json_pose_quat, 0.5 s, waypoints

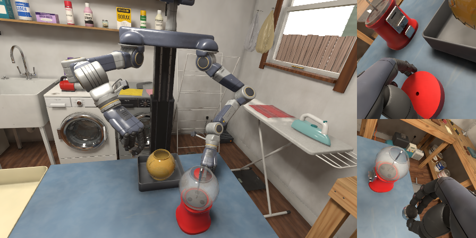R 644 -219 1134, 0 0 -100, 60 80 0, 18, tips 14 30 124, 24 66 125, 5 59 125, -10 43 56, -22 42 51. L 482 125 838, 0 0 -100, -88 47 0, 96, tips 15 12 123, 23 -105 124, 6 -106 125, -10 -40 66, -21 -39 60. Base. Camera 1120 -219 1468, -87 25 -43, 24 97 9
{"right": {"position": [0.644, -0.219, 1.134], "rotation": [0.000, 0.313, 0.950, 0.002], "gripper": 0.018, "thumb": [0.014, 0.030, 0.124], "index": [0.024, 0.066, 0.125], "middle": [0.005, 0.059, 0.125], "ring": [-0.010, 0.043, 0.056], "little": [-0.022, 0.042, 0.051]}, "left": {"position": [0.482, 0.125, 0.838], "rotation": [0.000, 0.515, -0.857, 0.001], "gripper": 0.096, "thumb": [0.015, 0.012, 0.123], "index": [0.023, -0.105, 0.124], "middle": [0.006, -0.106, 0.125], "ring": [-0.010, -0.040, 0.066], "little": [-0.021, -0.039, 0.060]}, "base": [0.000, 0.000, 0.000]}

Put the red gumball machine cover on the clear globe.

{"right": {"gripper": 0.003, "thumb": [0.017, 0.048, 0.119], "index": [0.022, 0.052, 0.121], "middle": [0.005, 0.055, 0.124], "ring": [-0.011, 0.042, 0.056], "little": [-0.021, 0.041, 0.051]}, "left": {"position": [0.482, 0.125, 0.837], "gripper": 0.072, "thumb": [0.015, -0.009, 0.125], "index": [0.023, -0.092, 0.126], "middle": [0.006, -0.094, 0.125], "little": [-0.021, -0.039, 0.059]}}
